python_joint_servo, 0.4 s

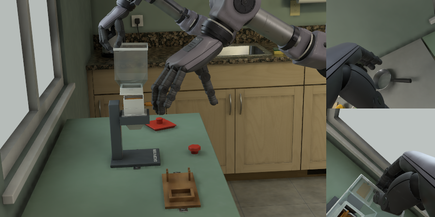R joints 32 0 95 -4 -97 6, 595 -282 394, -11 1 -99, 99 -13 -11, 0, tips 15 42 123, 21 54 124, 5 53 124, -12 42 56, -28 40 51. L joints 27 26 95 26 -84 2, 592 425 389, 0 0 -100, -100 0 0, 96, tips 15 12 123, 26 -105 124, 5 -106 125, -16 -106 122, -40 -102 103. Torso joints 733. Base. Camera 903 1350 660, -26 -92 -28, -96 28 -4
right.servo_j([0.567, 0.002, 1.661, -0.066, -1.692, 0.100])
right.gripper.move(0.000)
right.move_thumb(0.015, 0.042, 0.123)
right.move_index(0.021, 0.054, 0.124)
right.move_middle(0.005, 0.053, 0.124)
right.move_ring(-0.012, 0.042, 0.056)
right.move_little(-0.028, 0.040, 0.051)
left.servo_j([0.475, 0.459, 1.654, 0.454, -1.474, 0.038])
left.gripper.move(0.096)
left.move_thumb(0.015, 0.012, 0.123)
left.move_index(0.026, -0.105, 0.124)
left.move_middle(0.005, -0.106, 0.125)
left.move_ring(-0.016, -0.106, 0.122)
left.move_little(-0.040, -0.102, 0.103)
torso.move(0.733)
base.move(0.000, 0.000, 0.000)

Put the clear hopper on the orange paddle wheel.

right.servo_j([0.553, 0.013, 1.633, -0.035, -1.675, 0.114])
right.move_thumb(0.019, 0.072, 0.105)
right.move_index(0.020, 0.038, 0.117)
right.move_middle(0.005, 0.037, 0.114)
right.move_little(-0.027, 0.040, 0.051)
